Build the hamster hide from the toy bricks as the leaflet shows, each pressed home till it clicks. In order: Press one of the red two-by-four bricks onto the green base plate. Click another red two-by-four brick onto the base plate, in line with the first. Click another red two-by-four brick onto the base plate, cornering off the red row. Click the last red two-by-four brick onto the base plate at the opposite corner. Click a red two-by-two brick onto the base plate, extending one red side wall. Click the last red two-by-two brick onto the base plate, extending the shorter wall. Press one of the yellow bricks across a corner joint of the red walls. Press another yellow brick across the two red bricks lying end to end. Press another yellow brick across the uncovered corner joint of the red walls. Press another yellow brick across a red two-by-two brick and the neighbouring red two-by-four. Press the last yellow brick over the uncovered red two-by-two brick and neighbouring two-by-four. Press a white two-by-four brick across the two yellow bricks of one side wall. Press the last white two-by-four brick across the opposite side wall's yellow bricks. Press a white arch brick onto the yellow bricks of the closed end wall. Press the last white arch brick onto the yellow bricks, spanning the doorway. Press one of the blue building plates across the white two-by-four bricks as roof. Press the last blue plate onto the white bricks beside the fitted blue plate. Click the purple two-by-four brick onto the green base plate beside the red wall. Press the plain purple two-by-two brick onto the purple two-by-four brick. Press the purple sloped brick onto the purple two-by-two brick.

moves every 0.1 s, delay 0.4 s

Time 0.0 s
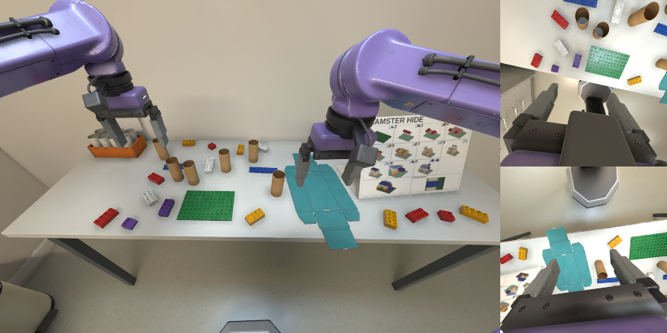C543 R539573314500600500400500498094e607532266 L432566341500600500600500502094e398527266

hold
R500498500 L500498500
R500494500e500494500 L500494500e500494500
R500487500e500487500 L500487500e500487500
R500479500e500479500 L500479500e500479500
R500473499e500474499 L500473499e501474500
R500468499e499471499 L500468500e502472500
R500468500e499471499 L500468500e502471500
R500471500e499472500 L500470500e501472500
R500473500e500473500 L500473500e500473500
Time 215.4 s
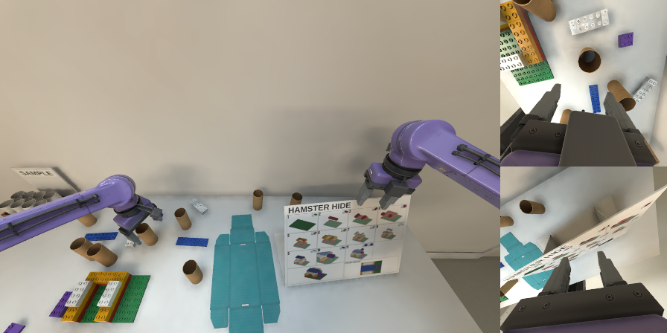C543 R586607323500600500597500477051e629569255 L410647325500600500541500591084e367569254

hold
hold
hold
hold
L499498504500500500468
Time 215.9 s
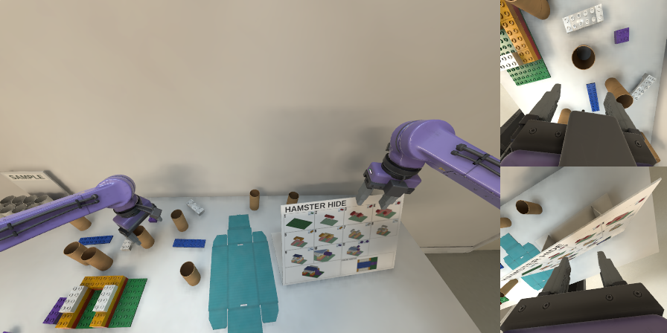C543 R586607323500600500597500477051e630569254 L410647325500600500541500591084e369569255

L500495509500501500500
L500491519
L501490530500502500500
L501492542500503500500
L502497551500504500500
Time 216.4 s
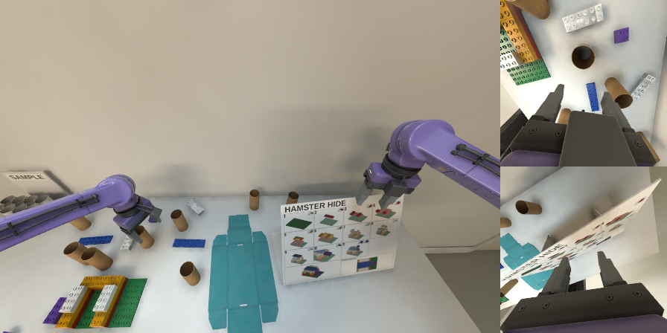C543 R586607323500600500597500477051e630569254 L410647325500600500541500591057e369569256

L504503558500505500500e529496548
L507508560500505500500e533504550
L513513559500506500500
L519516555501506500500
L527520547501508500500
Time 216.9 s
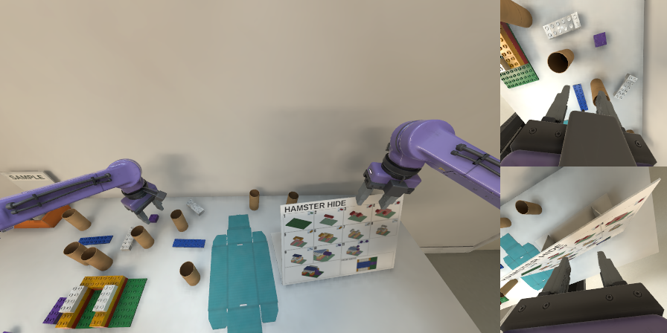C543 R586607323500600500597500477051e630569254 L411644340500600500544500590052e374564267

L534524538501509500500
L539530527501509500500
L539536518501509500500e532524523
L534540509501507500500e525524516
L526540504501506500500e519524512
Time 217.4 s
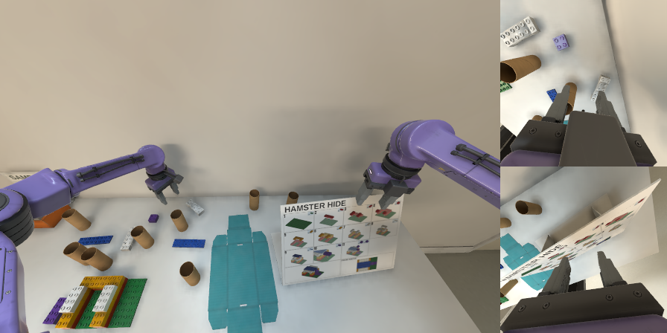C543 R586607323500600500597500477051e630569254 L418650363500600499553501585052e391567287

L517533501
L509524500
L504513499
hold
hold
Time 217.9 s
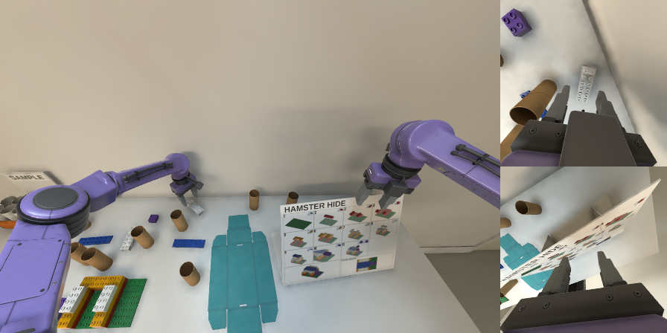C543 R586607323500600500597500477051e630569254 L432666370500600499562501579052e404577297

hold
hold
hold
hold
L500504500
L500510500
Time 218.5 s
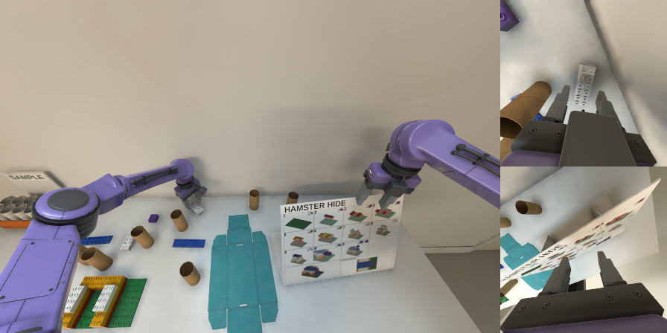C543 R586607323500600500597500477051e630569254 L434670370500600500562500578052e407580298

L500517500
L500521501
L500520501
L500516500
L499509500
L500504499
hold
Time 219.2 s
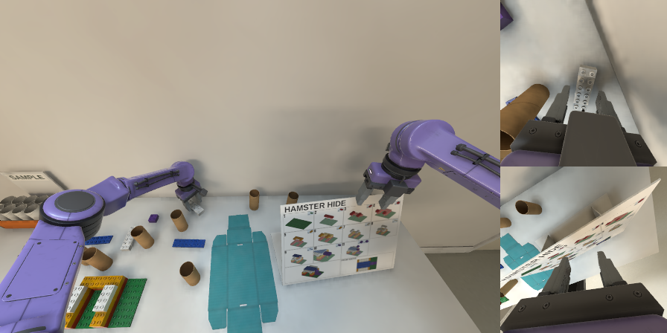C543 R586607323500600500597500477051e630569254 L434675370500600500562500578052e408582299

hold
hold
L500500500500501500469
hold
hold
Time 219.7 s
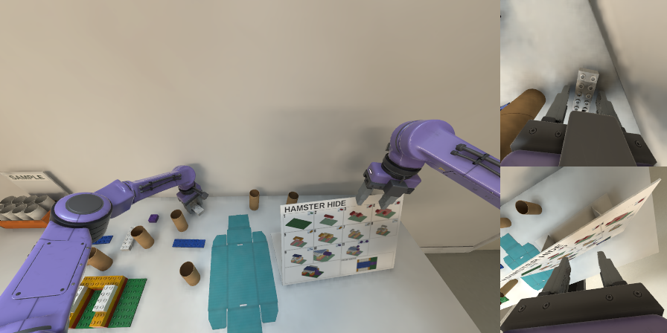C543 R586607323500600500597500477051e630569254 L434679370500600500562500578052e410585299

hold
L499497500
L497492500500502500500
L491484500500505500500
L484476499500510500500e482490492
L474470498500517500500
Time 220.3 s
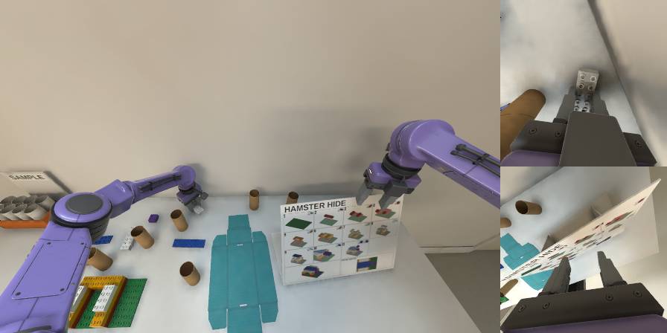C543 R586607323500600500597500477051e630569254 L434679370500600500563500578031e410585299

L464468496500523500500
L456471494499529500500
L451476493499532500500
L449481491499534500500
L448483489500535500500e470499478
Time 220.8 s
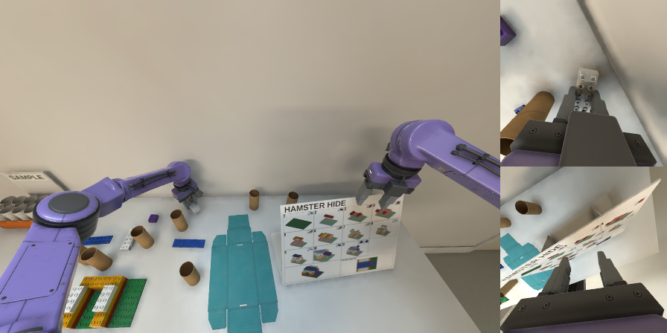C543 R586607323500600500597500477051e629569254 L429672369500600500571500571031e404581297

L449484485500535500500
L449484481500536500500
L452484476500536500500
L455484471500536500500
L458484465499535500500
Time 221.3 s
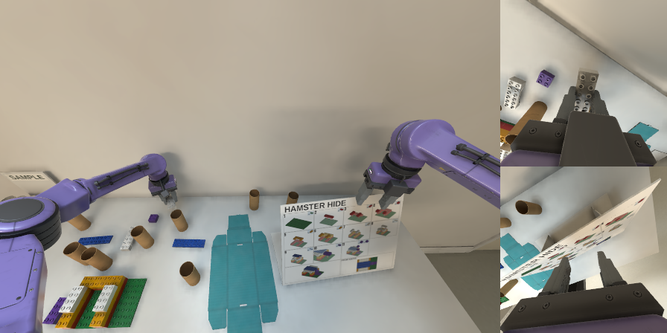C543 R586607323500600500597500477051e630569254 L409662367500600500595500532031e392577290

L461484459499535500500
L465483454499535500500
L470484450500535500500
L475485446500535500500
L480486443499536500500
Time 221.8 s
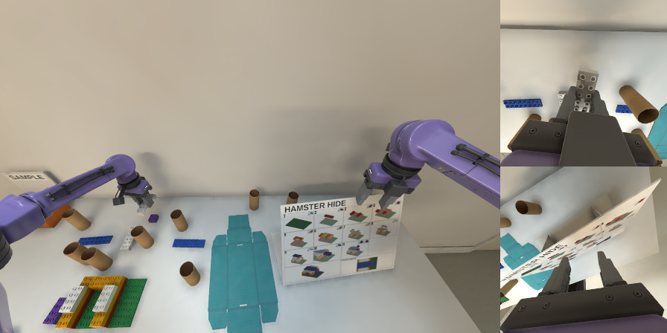C543 R586607323500600500597500477051e630569254 L391655358500600501599500485031e379576276

L484488440499536500500
L489490437499536500500
L494495435499535500500
L499499435499535500500e498514434
L503507437499533500500e504512438
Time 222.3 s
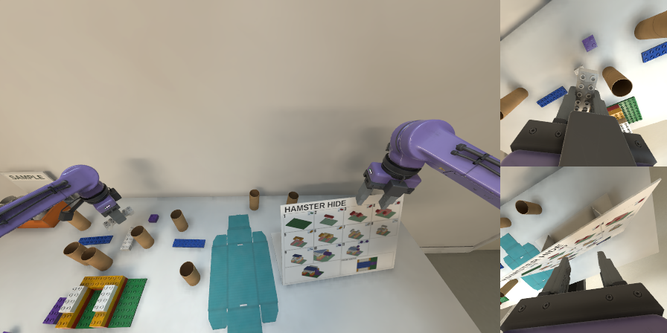C543 R586607323500600500597500477051e630569254 L376648335500600501575500434031e367576253

L505515442499531500500e508511444
L507524451499526500500
L507531462499520500500
L506532474500514500500
L503527485500508500500
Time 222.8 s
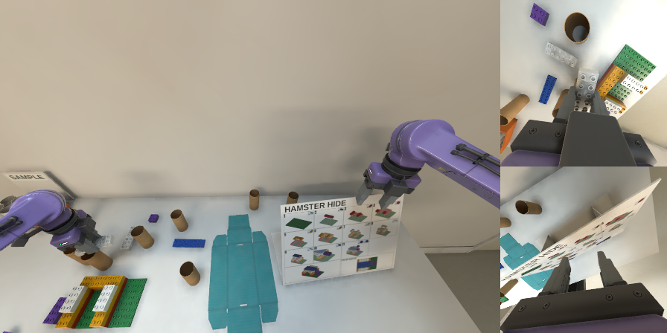C543 R586607323500600500597500477051e630569254 L373646309500600501532501405031e365582225

L502517493500504500500
L501508497
hold
hold
L500500500
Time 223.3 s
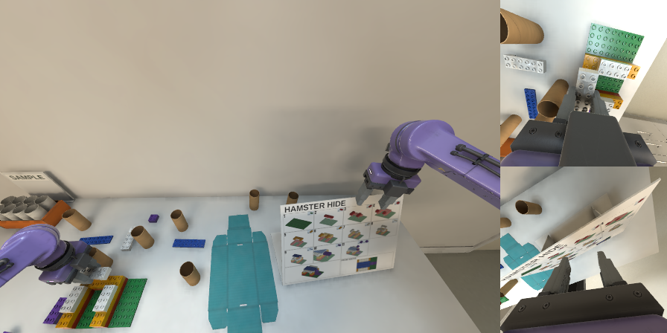C543 R586607323500600500597500477051e630569254 L376658293500600500503500400031e368586211

hold
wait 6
L500509500
L500517500500501500500
L500520500
L500515499
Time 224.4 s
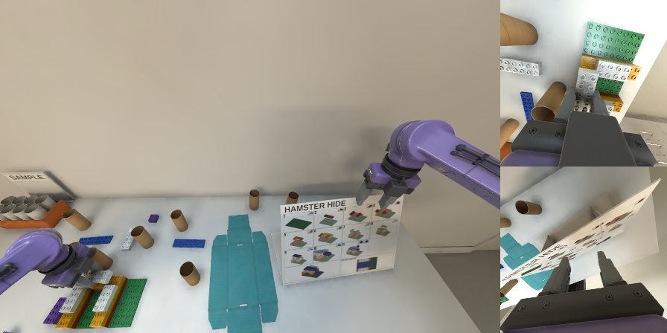C543 R586607323500600500597500477051e630569254 L376660292500600500502500400031e368586211

L500509499
L500505499
L500503499
L500504500
L500506500
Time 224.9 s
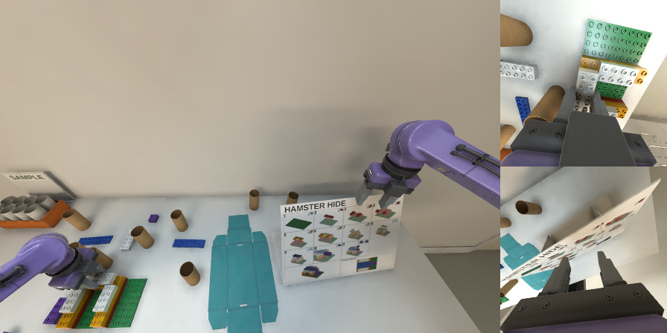C543 R586607323500600500597500477051e630569254 L376666292500600500501500400031e367586212

L500508500
L500511500
L500513500
hold
hold
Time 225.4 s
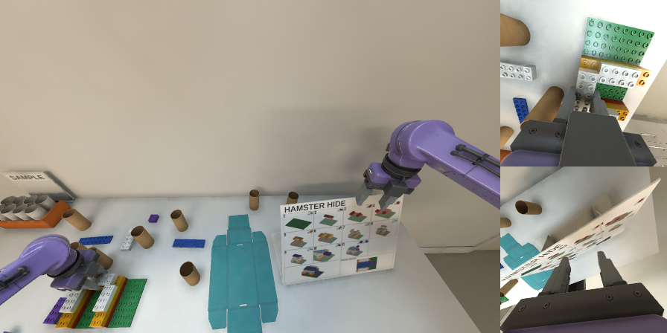C543 R586607323500600500597500477051e629569254 L375667292500600500501500400031e367586213

L500507499
L500503499
L500502499
hold
hold
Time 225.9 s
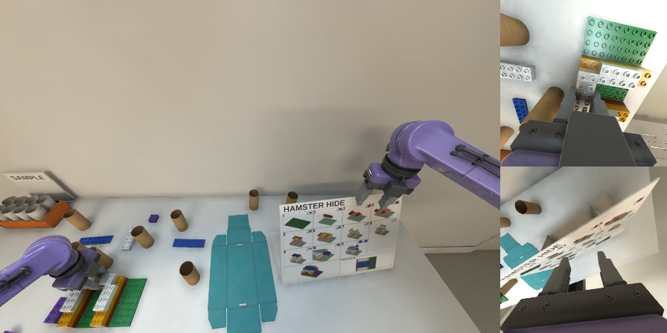C543 R585607324500600500597500477051e629569255 L375668293499600500501500400031e366586214

hold
hold
L500501500500500499521
L500499500
L500494501
L500486502500498500500
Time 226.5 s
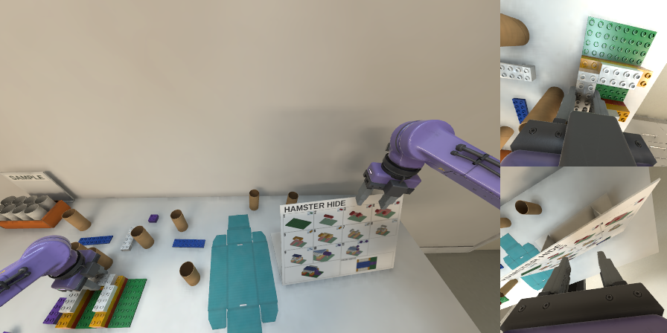C543 R586607323500600500597500477051e629569254 L375668292499600500501500400031e367586213

L500474504500496501500
L499463507500492501500
L497457512499486502500
L496458517499480502500
L495467523499474503500
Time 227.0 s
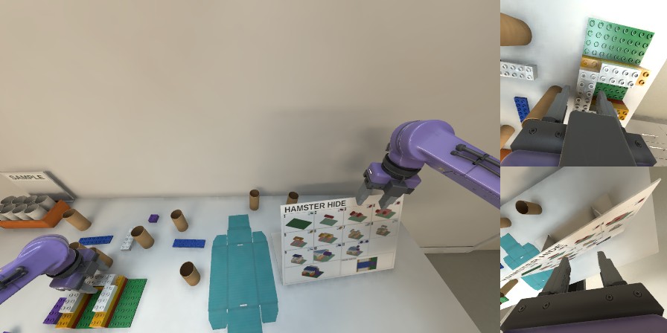C543 R586607323500600500597500477051e630569254 L376666292500600500502500400052e367586212

L495477528499470504500
L495488531498467504500
L496495532497465504500
L497500533497464504500
L497503533497464504500
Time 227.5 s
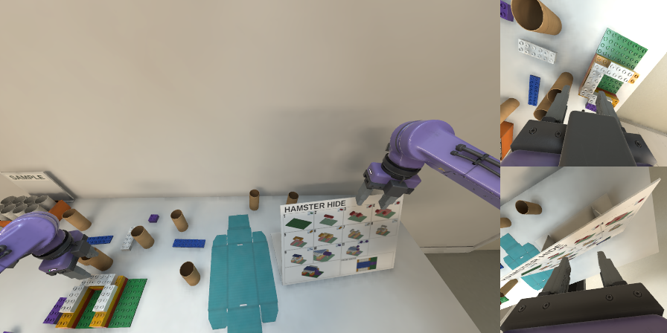C543 R586607323500600500597500477051e630569254 L374649299497600499528500404052e366584215

L499505534497464504500
L500508534497464503500
L502512534497464503500
L503518533496464502500
L504526533496465502500
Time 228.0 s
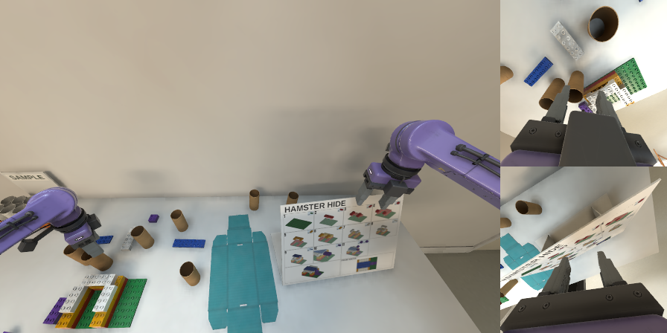C543 R586607323500600500597500477051e630569254 L373648312493599492572499430052e364580233

L505533531496467501500
L505538528497472501500
L504539522498477501500
L503533516499484501500e513514524
L502525509500490500500e508512514
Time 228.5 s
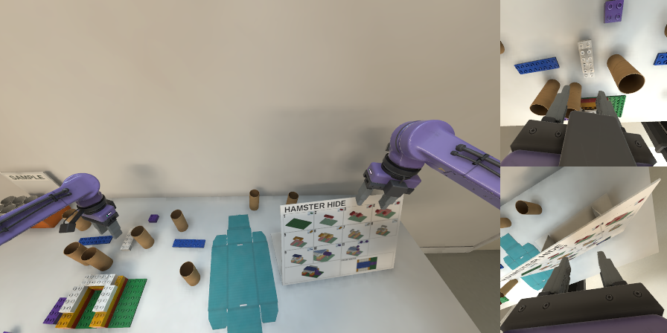C543 R586607323500600500597500477051e630569254 L374655327496598483597499476052e367578254

L501514504
hold
hold
L500500500500500500500
hold
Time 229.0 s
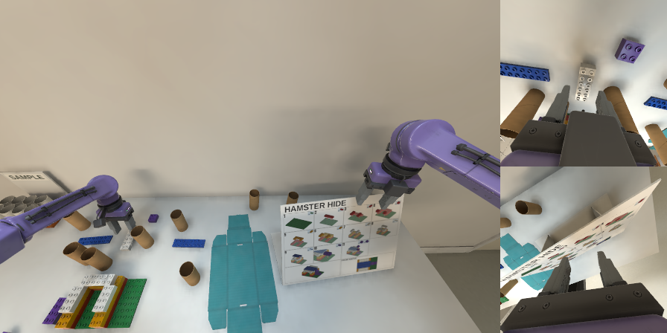C543 R586607323500600500597500477051e630568254 L375668334501598479600500504052e374581269

hold
hold
L500504500
L501509500
L501517500
L501521500
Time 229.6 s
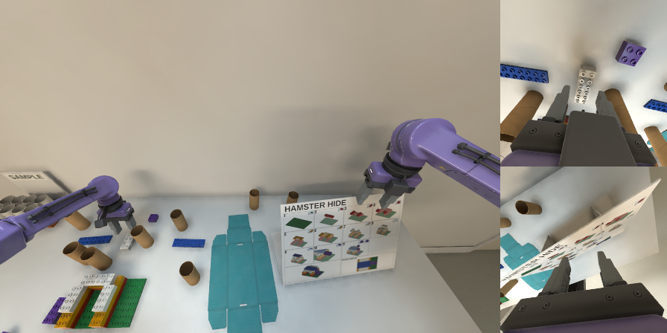C543 R586606323500600500597500477051e630569254 L375669335501598479600500505052e374582269

L500521499
L500516500
L500509500
hold
hold
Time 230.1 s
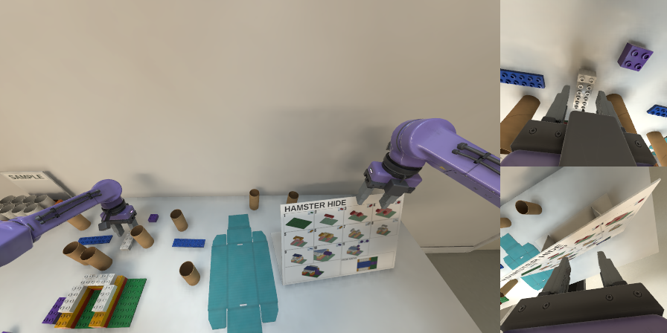C543 R586606323500600500597500477051e630568254 L376675335501598479600500505052e375583271

hold
L500500499500500500469
hold
hold
L500500500
L500497500
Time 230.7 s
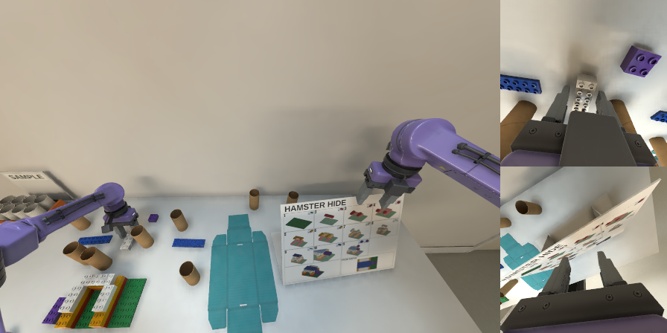C543 R586606323500600500597500477051e630569254 L376678335501598479600500505052e376585272

L500492499500499500500
L499481497500498500500
L499467493500496500500
L498455487500492500500
L496447480500488500500
L495447472499483500500
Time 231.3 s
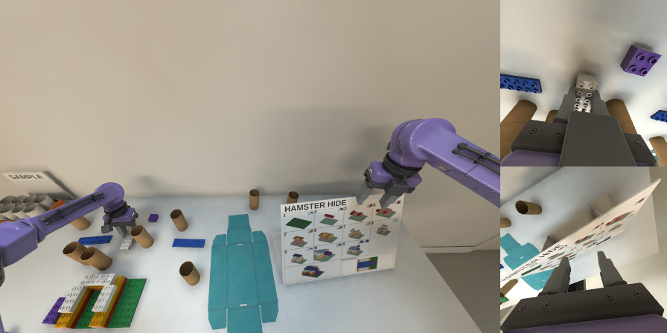C543 R586606323500600500597500477051e630568254 L376677335501598479600500505031e376584272

L495451464499478500500
L494461456499473500500
L494472450499469499500
L495483446499466499500
L496492444499465499500e495515434
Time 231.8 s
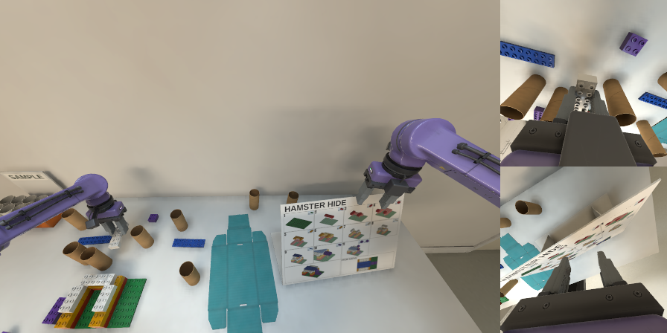C543 R586606323500600500597500477051e630568254 L374659329503598480598500518031e370577260

L497498444499464500500e501515433
L498501443499464500500e506510434
L499504444499464500500e512512433
L501506445499464499500
L502510447499464499500
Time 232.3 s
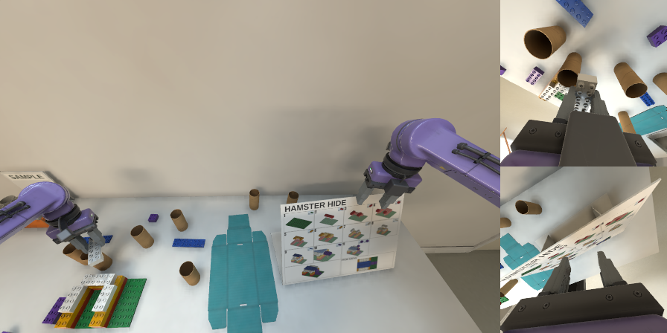C543 R586606323500600500597500477051e630569254 L372647309512598484581500558031e364581235

L504515448499464499500
L504519452500467500500
L504521458500471500500
L504520468500478500500
L503517478499484500500e517505477
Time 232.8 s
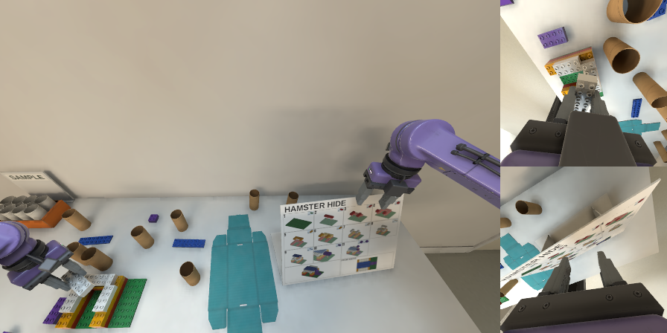C543 R586607323500600500597500477051e630569254 L372650285519598492541500591031e369586207

L502511488499491500500
L500506495
L500502498
hold
hold
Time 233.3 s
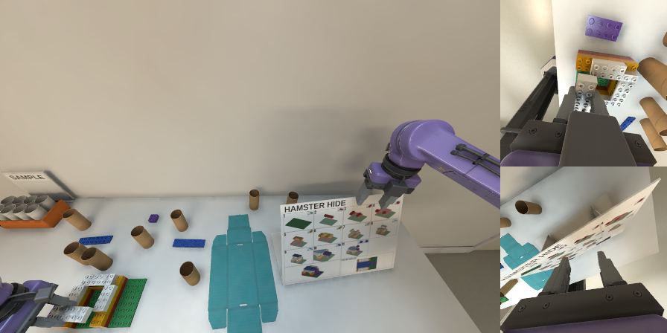C543 R586607323500600500597500477051e630569254 L373658269521598500502500600031e380588189

hold
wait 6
L500509501
L500517501
L500519502
L500514502
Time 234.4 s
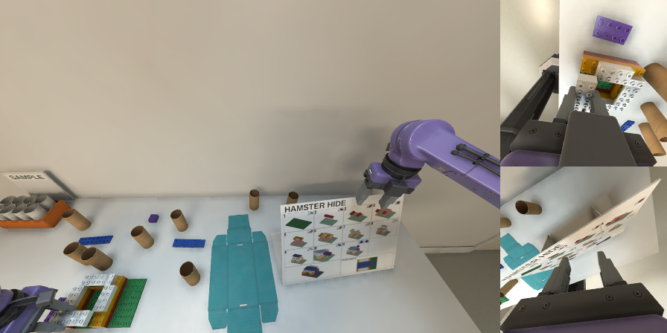C543 R586607323500600500597500477051e630569254 L373659267521598500498500600031e381589187

L500508502
L500505501
L500504500
L500504500
L500505500
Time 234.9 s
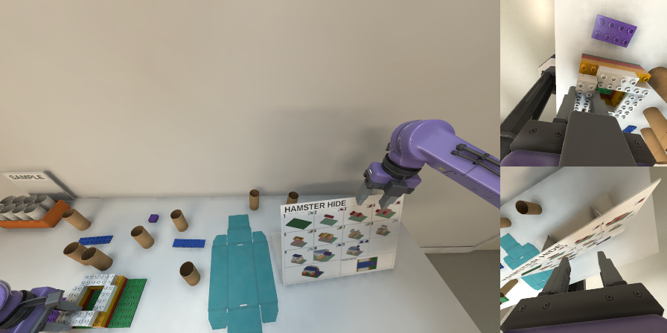C543 R586607323500600500597500477051e630569254 L374665268521598500498501600031e380590189

L500507500
L500510500
L500512500e501507501
L500510500e501506500
hold
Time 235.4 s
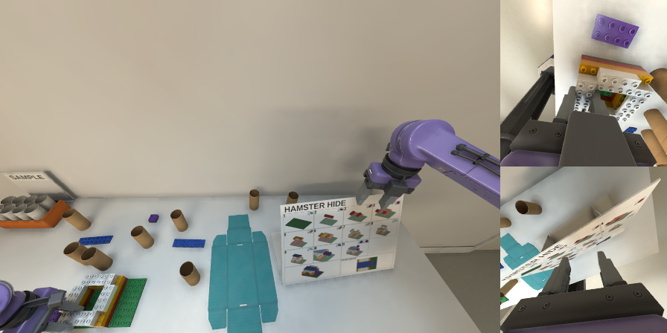C543 R586607323500600500597500477051e629569254 L373666268521598500498500600031e379590189

L500506500
L500503500
L500502500
hold
hold
